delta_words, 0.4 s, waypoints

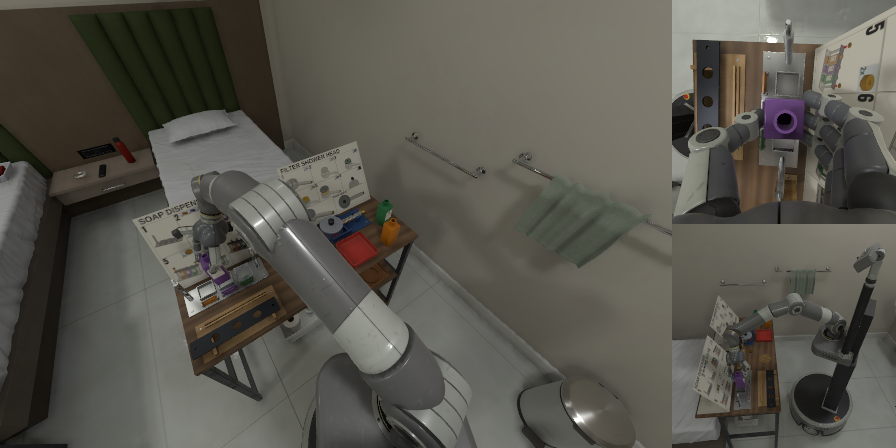R -430 679 451, -27 92 -27, -57 7 82, 44, tips 0 -35 175, 30 32 178, 0 33 178, -30 32 178. Base. Camera 824, 0 74 68, 100 0 0

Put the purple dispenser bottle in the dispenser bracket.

R down 15 away 1 tipaway 0 close 14t500523493i500488497m500485497r500489497 B500500500
